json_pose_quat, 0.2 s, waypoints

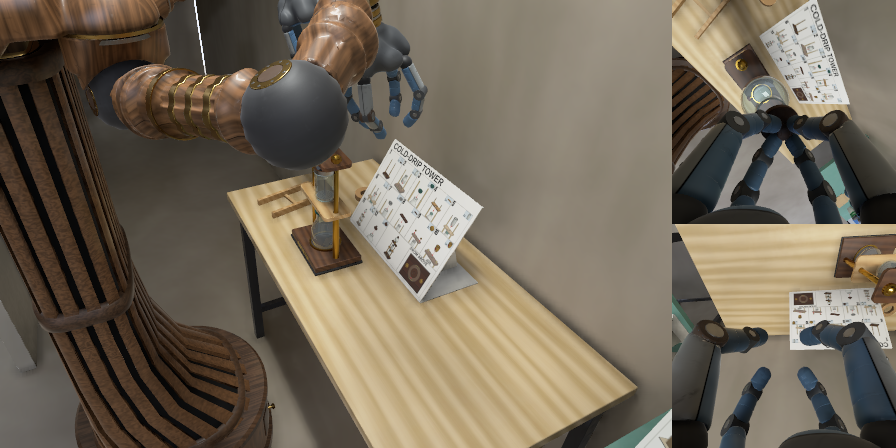R 532 -328 1262, 27 -6 -96, 71 69 16, 62, tips 0 -41 178, 41 0 178, 0 41 179, -40 1 179. L 523 -15 1276, 27 -16 -95, 94 28 22, 16, tips 0 19 179, 18 0 178, 1 -17 178, -17 -1 179. Base. Camera 91 -1104 1642, 32 75 -58, 92 -39 0
{"right": {"position": [0.532, -0.328, 1.262], "rotation": [0.137, 0.395, 0.908, 0.029], "gripper": 0.062, "thumb": [0.000, -0.041, 0.178], "index": [0.041, 0.000, 0.178], "middle": [0.000, 0.041, 0.179], "ring": [-0.040, 0.001, 0.179]}, "left": {"position": [0.523, -0.015, 1.276], "rotation": [0.157, 0.602, 0.783, 0.019], "gripper": 0.016, "thumb": [0.000, 0.019, 0.179], "index": [0.018, 0.000, 0.178], "middle": [0.001, -0.017, 0.178], "ring": [-0.017, -0.001, 0.179]}, "base": [0.000, 0.000, 0.000]}

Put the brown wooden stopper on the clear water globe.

{"right": {"gripper": 0.063, "index": [0.041, 0.000, 0.179], "middle": [0.000, 0.040, 0.179]}, "left": {"position": [0.523, -0.016, 1.272], "rotation": [0.163, 0.602, 0.782, 0.025], "gripper": 0.001, "thumb": [0.000, 0.009, 0.174], "index": [0.005, 0.001, 0.171], "middle": [0.000, -0.004, 0.170], "ring": [-0.003, -0.001, 0.171]}}
